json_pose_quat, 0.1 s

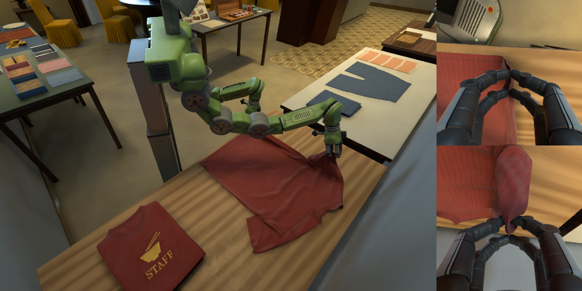R 704 -396 930, 29 -27 -92, 69 72 1, 0, tips 18 -9 144, 18 7 143, -18 4 142, -18 -5 142. L 411 -21 876, 0 0 -100, 84 54 0, 0, tips 18 8 144, 18 -7 143, -18 -8 144, -18 8 144. Base. Camera 20 -947 1694, 14 69 -71, 98 -21 -2
{"right": {"position": [0.704, -0.396, 0.930], "rotation": [0.189, 0.366, 0.909, -0.070], "gripper": 0.000, "thumb": [0.018, -0.009, 0.144], "index": [0.018, 0.007, 0.143], "middle": [-0.018, 0.004, 0.142], "ring": [-0.018, -0.005, 0.142]}, "left": {"position": [0.411, -0.021, 0.876], "rotation": [0.000, -0.482, -0.876, -0.001], "gripper": 0.000, "thumb": [0.018, 0.008, 0.144], "index": [0.018, -0.007, 0.143], "middle": [-0.018, -0.008, 0.144], "ring": [-0.018, 0.008, 0.144]}, "base": [0.000, 0.000, 0.000]}

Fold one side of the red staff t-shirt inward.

{"right": {"position": [0.684, -0.410, 0.937], "rotation": [0.177, 0.390, 0.901, -0.076], "thumb": [0.019, 0.017, 0.128], "index": [0.018, -0.028, 0.118], "middle": [-0.018, -0.028, 0.119], "ring": [-0.018, 0.027, 0.119]}, "left": {"position": [0.400, -0.026, 0.879], "rotation": [0.001, -0.482, -0.876, -0.001], "thumb": [0.018, -0.017, 0.128], "index": [0.018, 0.028, 0.119], "middle": [-0.018, 0.030, 0.118], "ring": [-0.018, -0.030, 0.117]}}
